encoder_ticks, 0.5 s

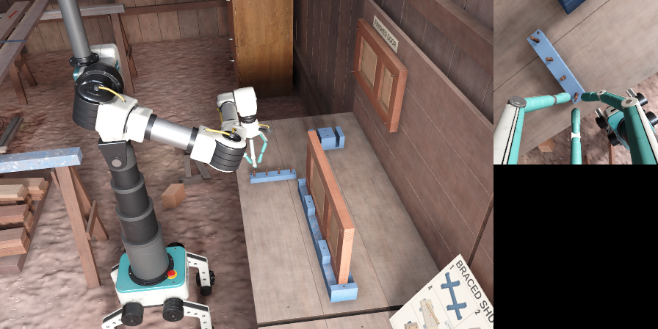R joints 69 16 -96 105 63 -83 -113, 484 81 858, 7 2 -100, -90 -42 -7, 22, tips 0 -17 199, 15 8 200, -15 9 199. Torso joints 443. Base. Camera 379 -1345 1972, 4 79 -62, 99 -9 -5
2836,2231,953,3245,2763,1101,760,22,0,-17,199,15,8,200,-15,9,199,443,0,0,2048

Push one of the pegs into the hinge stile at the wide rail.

2821,2200,949,3177,2800,1112,707,22,0,-18,200,15,8,200,-15,9,199,443,0,0,2048
